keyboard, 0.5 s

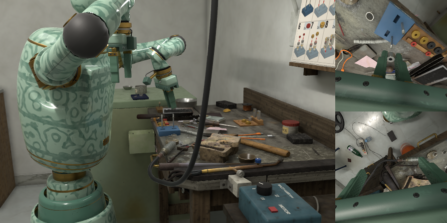R -137 107 974, 0 100 0, 17 0 98, 110. L 10 261 1293, 23 97 13, -47 0 88, 17. Base. Camera 376, -1 22 98, 100 2 0

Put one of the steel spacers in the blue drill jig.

L> a1 f4 s1 x8
